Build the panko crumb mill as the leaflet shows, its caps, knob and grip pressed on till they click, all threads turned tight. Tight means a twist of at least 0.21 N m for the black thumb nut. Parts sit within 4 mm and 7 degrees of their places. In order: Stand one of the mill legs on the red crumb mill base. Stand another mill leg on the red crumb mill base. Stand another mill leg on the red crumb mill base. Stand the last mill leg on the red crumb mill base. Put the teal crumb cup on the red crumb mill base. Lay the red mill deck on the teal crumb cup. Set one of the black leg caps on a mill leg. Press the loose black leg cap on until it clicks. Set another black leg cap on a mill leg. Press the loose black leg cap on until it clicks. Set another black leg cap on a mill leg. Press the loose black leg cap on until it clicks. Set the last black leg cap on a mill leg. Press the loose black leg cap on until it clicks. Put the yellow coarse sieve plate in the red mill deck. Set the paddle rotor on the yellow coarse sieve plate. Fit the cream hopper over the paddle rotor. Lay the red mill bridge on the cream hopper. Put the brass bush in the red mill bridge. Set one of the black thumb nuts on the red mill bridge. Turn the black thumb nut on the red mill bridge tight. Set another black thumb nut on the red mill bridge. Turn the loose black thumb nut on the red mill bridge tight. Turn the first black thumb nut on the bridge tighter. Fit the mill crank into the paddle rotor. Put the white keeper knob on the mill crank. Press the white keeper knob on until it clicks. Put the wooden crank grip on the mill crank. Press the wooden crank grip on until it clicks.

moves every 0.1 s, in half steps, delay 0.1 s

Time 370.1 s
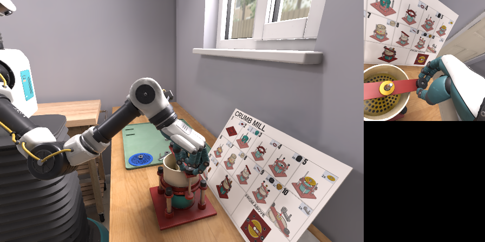C522 R509576355500600501590500456020t515529624i524564625m506564625r490540559l479539554e420572364

R496496502498612501500t503514496i498492498m500494498l500501498
R498496501498610501500t503512496i498493498m500495498l500501498
R498496501499608503500t502511497i499494498m500496499r500501498
R496496502499596503500l500501499
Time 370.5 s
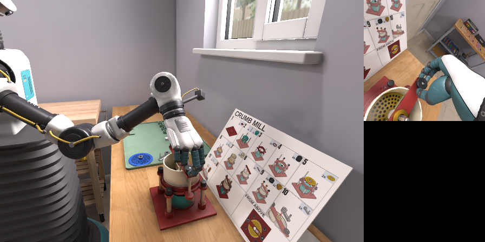C522 R509576355500600500532500405021t515528624i524564625m506564625r490541557l478541552e428563382

R496496502498578501500t502513497r499501499
R496496502500546500500t503516496i499492498m500494498r499502499
R496496502500518500500
hold
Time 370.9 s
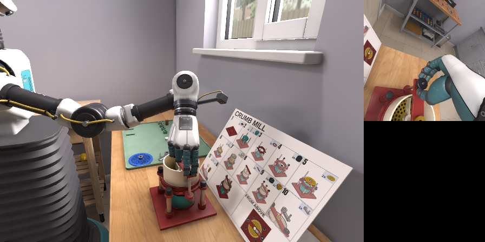C522 R509576355500600500496500400020t515529624i524564625m506564625r490543556l478541551e433553387

Rt503514496i498493498
Rt503512497m500495498
Rt503511497i498494498m500496498
Rt503510498m500496499
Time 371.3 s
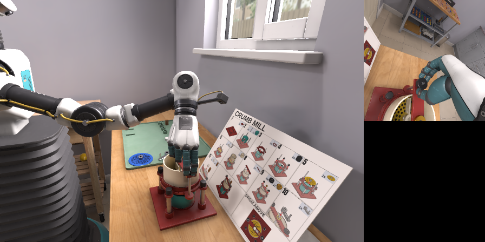C522 R509576355500600500496500400021t515529624i524564625m506564625r490543556l478541551e433553387

Ri499494499
Rt502512497
R497498499
Rt502511497
Rt502508498i499495499m500498499
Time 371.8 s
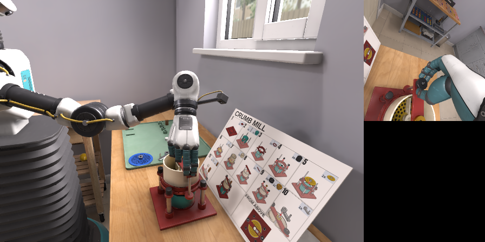C522 R509576355500600500496500400021t515528624i524565626m506564625r490543556l478541551e433552387

R496498502t502507498i499496498
R496498502500498500500t501504499i500498499m500499499
R496498502500492500500t500501500i501500500m500499500
R496496502500474500500t500499500i500502500m500502500
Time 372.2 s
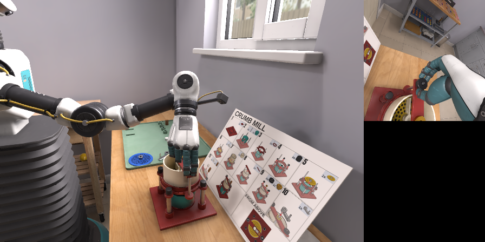C522 R509576355500600500497500400022t515527624i524565625m506564625r490543556l478541551e433553386

R498496501500446500500t500496500i500504500m500504500
R497498499500422500500t500495500i499506500m500507500r500499502l500500502
R496496500499408498500m500506500r500498504
R496494502501400497500t500499500i500502500m500503500r501497505l501498505
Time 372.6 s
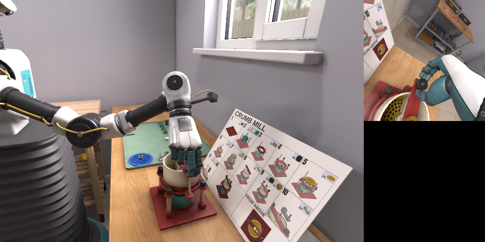C522 R509576355500600500538500407031t515523624i524570626m506569625r490542557l478541552e426566379

R496494502500400500500r500499506l500499503
R498494501500398500500l501497504
R499496503500398500500r500500504l501499503
R496496502502398499500l501499503
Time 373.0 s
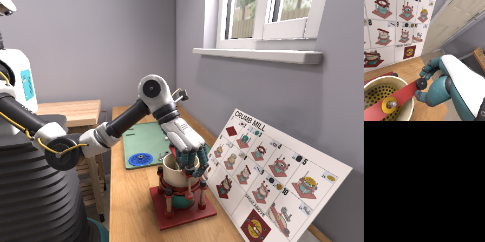C522 R509576355500600499589500455033t515523624i524571625m506571625r490541563l478539557e419572363

R496496502502398499500r500500502
R496494502502398499500
R498494501503398501500r500500501l500500501
R500494500503402501500
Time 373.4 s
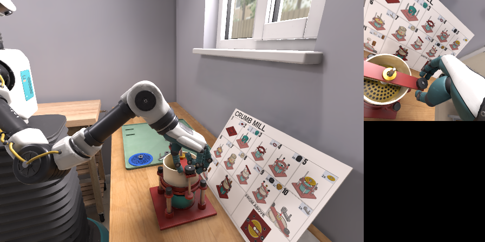C522 R508576355500600499597500526033t515523624i524571625m506571625r490540566l479539559e417565348

R498494501502414499500
R498494501502432499500
R496494502502460499500
hold
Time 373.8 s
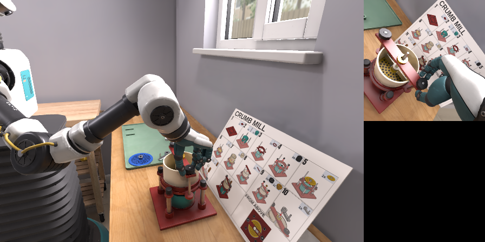C522 R509576355500600500568500573033t515523624i524571625m506571625r490540566l479539560e422557349

hold
hold
Rt500501500i500499500m500499500
R498498501t500505500i500495500m500496500
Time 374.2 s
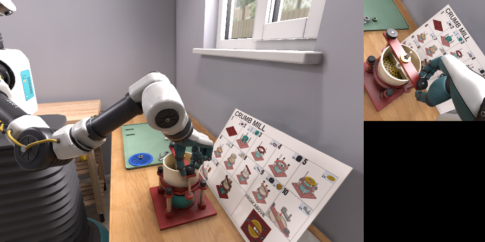C522 R509576355500600500566500575032t515523624i524571625m506571625r490540566l479539560e422557349

R498498501500502500500m500496500
R498496501499506498500i500495500m500496500
R496496502499512498500t500504499i500497499
R496496502500530500500t501521494i498489497m500491497r500500498l500501498
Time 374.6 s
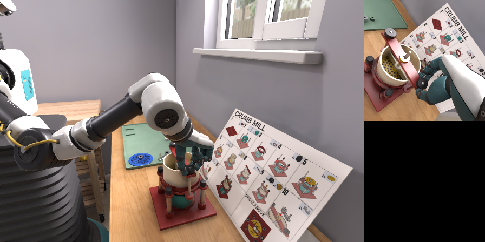C522 R509576355500600500569500572024t515527624i524566626m506566625r490540566l479539560e421558348

R496496502500550500500t504535485i497482494m499484493r500500497l501500497
R496496502500574500500t505537483i497481493m499483492
R496496502498594501500t505532486m499485493r500500497l501501497
R497496503500604500500t504524491i498485495m500489495r500500497l501501497
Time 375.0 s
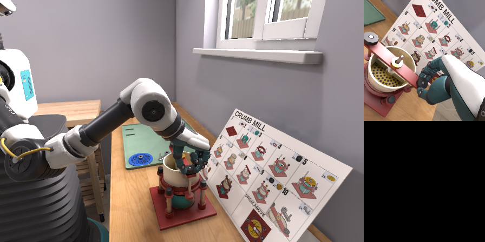C522 R509576355500600500595500532019t514531624i524565625m506564624r490540563l479539556e416566347

R499496503500610500500t504519494i499488497m500491497
R499496503500610500500t504517494i499489497m500493497r500500497l500500498
R499496503498610501500t503514496i499491498m500494498l500500498
R498496501498612501500t502510497i498493498m500496499r500501497l500500498
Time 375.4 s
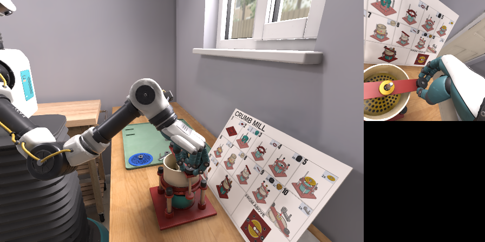C522 R509576355500600501590500456020t515530624i525565625m506564624r490540559l479540553e420572364

R496496502499612503500t502509498i498494498m500497499l500501498
R496496502499612503500t502509498r500501498
R497496503498610501500t503509498r499501498
R497496503498596501500t503513497i499493499m500496499l500501499
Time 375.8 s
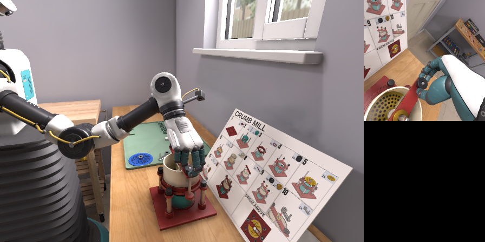C522 R509576355500600500533500405021t515528624i524565625m506564625r490541557l479541552e428563382

R496496502498578501500r499501499
R496494500500546500500t503511497i499494498m500497499r500502499
R496496500500518500500t503509498i499495498m500498499
Rt503507498
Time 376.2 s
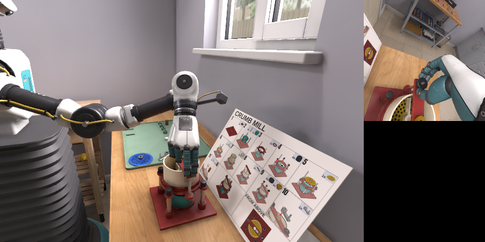C522 R509576355500600500496500400021t515529624i524565625m506564625r490543556l478542551e433553386

Rm500499499
Rt503509498m500498499
R498496501500498500500t501505499i499497500m500499500
R498496501500492500500t500501500i500499500m500499500
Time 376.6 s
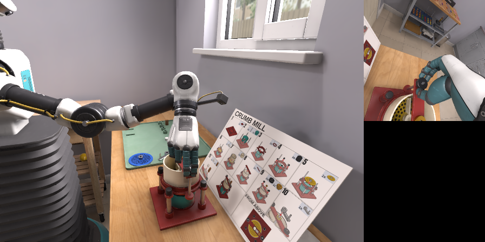C522 R509576355500600500497500400021t515528624i524565625m506564625r490543556l478542551e433553386

R496496502500474500500t500498500i500502500m500502500
R496496502500444500500t500496500i500504500m500504500
R496496500500420500500i500505500m500505500
R497496499500408500500i500503500
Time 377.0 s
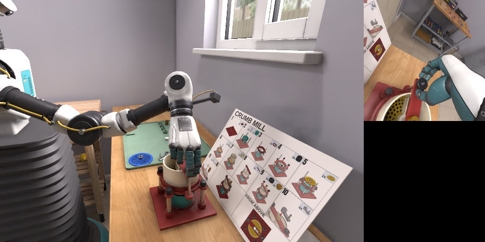C522 R509576355499600500531500405029t515525624i524569626m506568625r490543556l478542551e429563382

R496496502500402500500t500498500
R496496502500398500500t500499500
R497496503502398499500r500499502l500499501
R499496503502398499500r500496504l500498505
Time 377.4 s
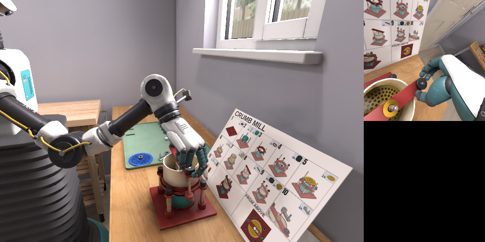C522 R509576355499600500586500448031t515523624i524570625m506570625r490543556l478542551e421572367

R498494501502398499500m500501500r500499505l500499504
R496494502502400499500r500499503l501498504
R496496502502398499500r500501505l501499504
R498496501502398499500l501499504
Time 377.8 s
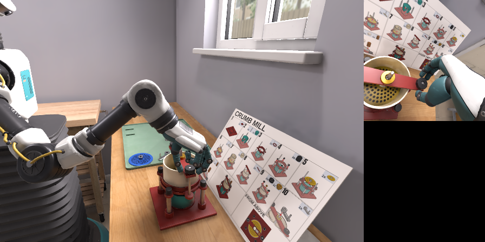C522 R508576355500600499598501518032t515523624i524570625m506570625r490541561l479539556e416568350

R498496501502402499500
R498494501502414499500r500500502
R498494501502432499500l500500501
R496494502502460499500r500499501
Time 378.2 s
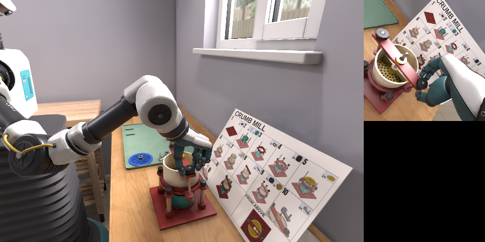C522 R509576355500600500570500571032t515523624i524570625m506570625r490541565l479539559e421558348

Rr500499501
R496496502500498500500
hold
Rt500501500i500498500
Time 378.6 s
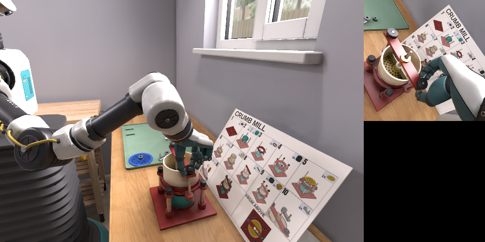C522 R509576355500600500565500576032t515523624i524570625m506570625r490540566l479539560e422557349

Rt500505500i500495500m500496500
R496496502500502500500i500495500
R496496502500504500500i500496500m500496500
R496496500500508500500t500501500i500499500m500501500
R497496499500522500500t502517495i499491497m500494497r500500499l500500499
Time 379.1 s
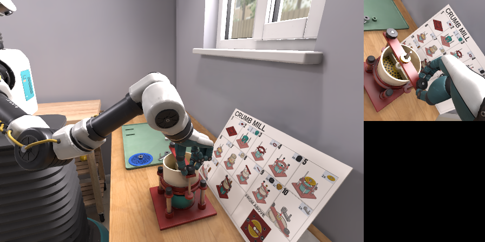C522 R509576355500600500566500575024t515527624i524566626m506567625r490540566l479539560e422557348

R498496501500540500500t504532487i498484494m499487494r500500497l501500497
R496498502498564501500t504536484i497480493m499484493
R496496502498588501500t505532486i497481493m499486495r500500497
R497496503500602500500t505525491i497484495m500489497r500500497l501501497
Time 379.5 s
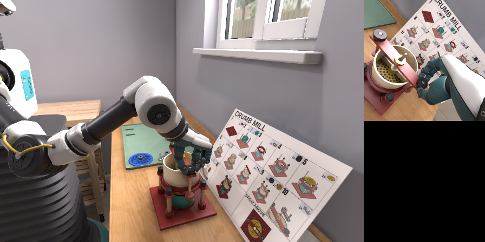C522 R509576355499600500588501548019t513531623i525565625m506564623r490540563l479539557e417564347

R499496503500608500500t505522492i497486495m500491497
R499496503500610500500t505521493i497487496m500492497r500500497
R498496501500612500500t504519494i497489497m499494498r500500497l500500498
R496496502498612501500t504514496i498491498m500496499l500500498
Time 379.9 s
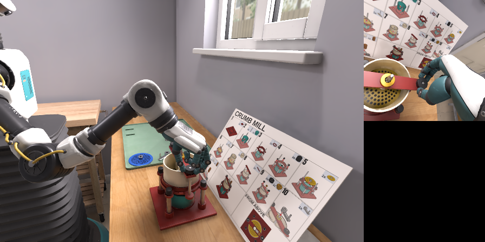C522 R509576355500600501597500474019t514530624i524565625m506564624r491540560l480540554e419572362

R496498502498612501500t503511497i498492498m500497499r500501497l500500498
R497498503498612501500t503510497i499493498m500498499l500501498
R496498502499610503500t502509498
R498496501499602503500r499501499
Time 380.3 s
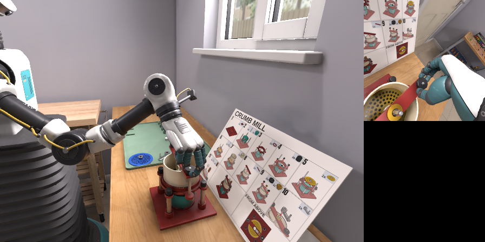C522 R509576355501600501549500413021t515529624i524565625m506564624r491541557l479540552e427565380

R498496501498586501500t503514496i498491497m500497499l500501500
R496496502498558501500t503515496r499502499
R494496502500528500500t503513497i499493498m500498500l500501500
Ri499492498m500497499
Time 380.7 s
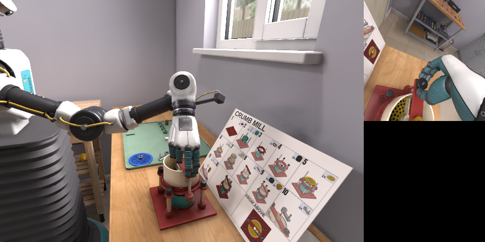C522 R509576355500600500499500400021t514529624i524564625m506564624r490542556l478541551e433553386

Rt504514496
Rt503513496
R498496501t503512497
hold
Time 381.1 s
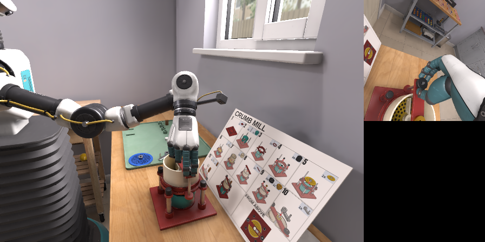C522 R509576355500600500497500400020t515529624i524565625m506564624r490543556l478542551e433553386

Rt503511497i498492498m500498500
hold
hold
hold
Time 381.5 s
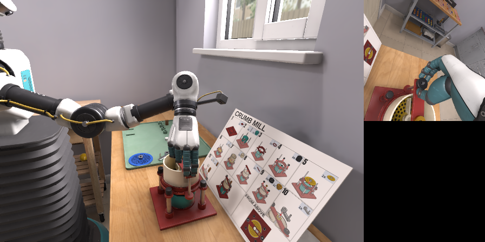C522 R509576355500600500497500400021t515529624i523565626m506564625r490543556l478542551e433553386

Rt503511497i499493498
R496496502500498500500t502506499i499496499m500499500
R496496502500492500500t500501500i500499500m500499500
R497496499500478500500t500498500i500502500m500502500
R497498499500448500500t500497500i500504500m500504500
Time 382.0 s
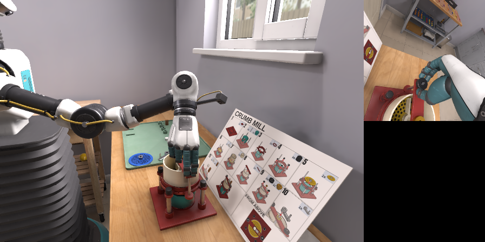C522 R509576355500600500502500400022t515527624i523565626m506564625r490543556l478542551e432555386

R496498500500422500500t500497500i500504500m500505500
R496496502500408500500
R496494502500402500500t500498500m500501500
R496496502500398500500
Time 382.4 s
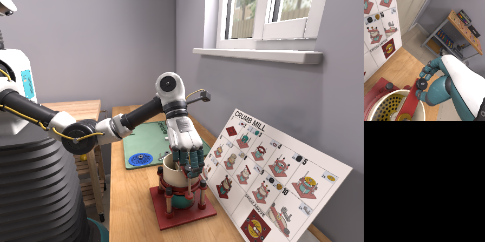C522 R509576355499600500554500416030t515524624i524569626m506569625r490543556l478542551e425569376

R496496502502398499500i500501500r500499502l500499502
R499496503502398499500m500501501r500499504l501498503
R498496501502398499500r501497505l501498506
R496496502502396499500r500499506l500499504
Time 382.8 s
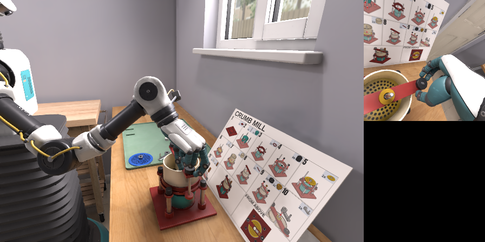C522 R509576355499600500596501473031t515523624i524570626m506570625r490542559l478540553e418571358

R496494502502396499500r500500504l500500503
R498494501502398499500r500501503l500500502
R498496501502402499500r500500502
R498496501502412499500r500500502l500500502
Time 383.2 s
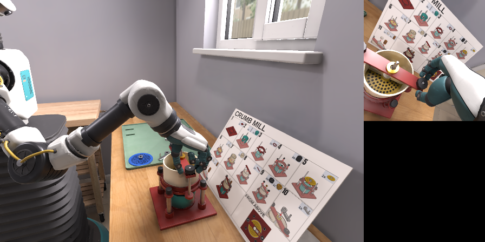C522 R509576355500600499590501544032t515523624i524570626m506570626r490541564l478540558e418563347

R498494501502428499500
R497494503502456499500r500499501
Rl501499501
hold
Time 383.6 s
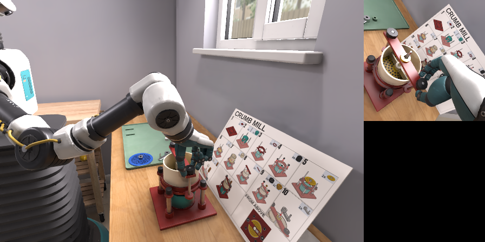C522 R509576355500600500563500578032t515523624i524570626m506570626r490540566l478540559e423556349

hold
hold
R498496501t500505500i500494500m500494500
R498496501500502500500
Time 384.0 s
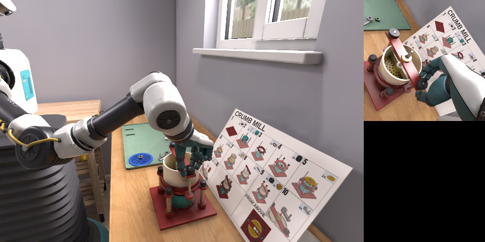C522 R509576355500600500563500578030t515524624i524569626m506569626r490540566l479539560e423556349

R498496501500506500500t500505500
R496496500500512500500t500503499i500497499m500498499
R496496500500530500500t501512496i499493497m500495497r500501498l500500498
R496496500498550501500t502520493i498489496m500491495r500500497
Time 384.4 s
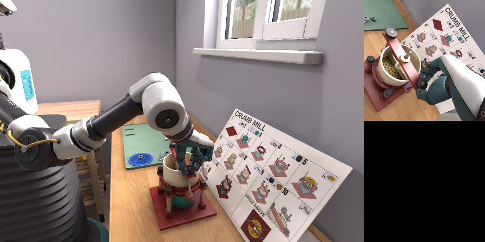C522 R509576355500600500571500571022t514528624i524565625m506564625r490540566l479539560e421558348

R496496502498574501500t503521493i498489496m500491496l501500497
R497496503500592500500t504527490i498485495m500488495r500500497l501501497
R497496503499604498500t505529489i498484495m499487495r500500497
R498494501499610498500r500500497l500500497
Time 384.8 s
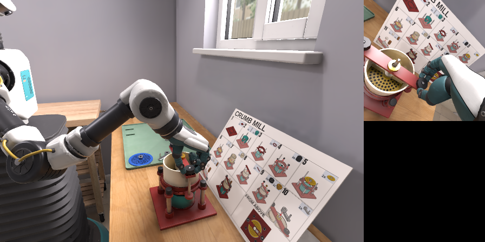C522 R509576355500600500598500517019t514530623i524564625m506563624r490540562l479540556e416568349

R499496503500614500500t505526490i497485495m499488495r500500497l500500498
R499496503500614500500t504522492i498487496m500491496l500500498
R497496503498614501500t504516495i498490497m501493498r500501497l500501498
R496496502499612503500t503513497i499492498m501495499l500501498
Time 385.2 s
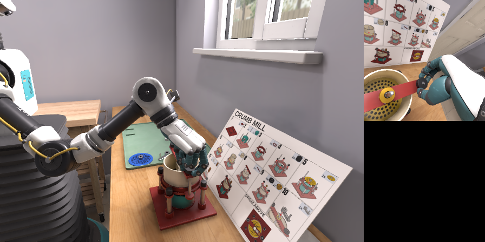C522 R509576355501600501581500441019t514530624i524564625m506563624r491540559l479540553e421572369

R496496502499612503500t503510497i499493498m500496499l500501498
R498496501498610501500t503508498i499495499m500498499r499501499
R499496503498598501500t503506499i499496499m500499499l500501499
R496496502498582501500r499502500
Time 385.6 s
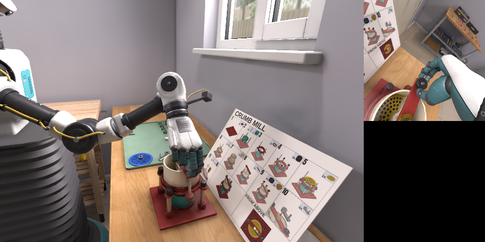C522 R509576355500600500518500402021t515528624i524564625m506563625r490541557l478541551e430560384

R494496502500552500500t503511498i499494499m500497499r500502500
R496496502500524500500t503514497i499493498m500496499r500501499
Rt503513497r500501499
Rt503512497i498492498m500495499
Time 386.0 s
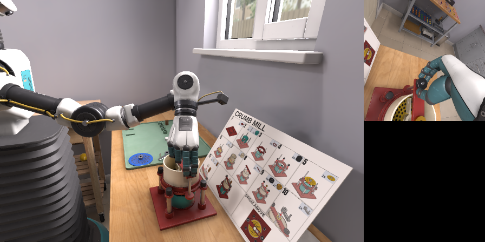C522 R509576355500600500494500400020t515529624i524564626m506563625r490543556l478542551e433552387

R496496502t503509498i498493499m500496499
R496496502500498500500t502506499i499496499m500498499
R496496502500494500500t500502500i500499500m500500499
R497496499500480500500t500499500i501502500m500502500
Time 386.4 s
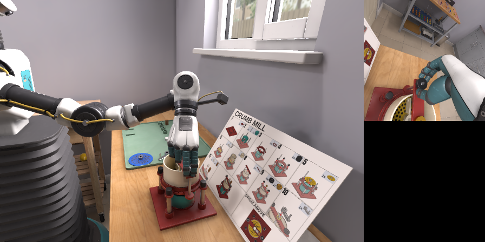C522 R509576355500600500496500400021t515528625i524565626m506563625r490543556l478542551e433553387

R497496499500450500500t500497500i500504500m500504500
R498496501500424500500t500496499i500505499m500505500
R496498500500408500500m500504500
R496496502500400500500t500498500
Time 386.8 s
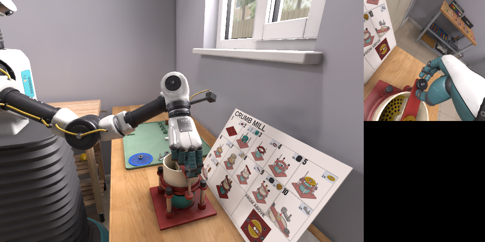C522 R509576355500600500542500409030t515524624i524569625m506568625r490543556l478542551e427565380

R496496502500396500500m500502500r500499502l500499501
R496494502502396499500r500498503l500499504
R496496502502394499500r500499503l500499503
R498496501502394499500r500498506l501498503
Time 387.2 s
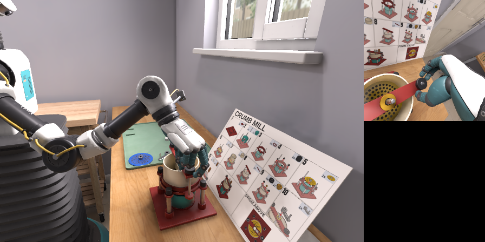C522 R509576355499600500593501462032t515523624i524570625m506570625r490541559l478540554e419572363

R499496503502394499500l501499504
R499494503502394499500r500499505l501499504
R496494502502396499500r500500502l500500503
R498494501502400499500r500500502
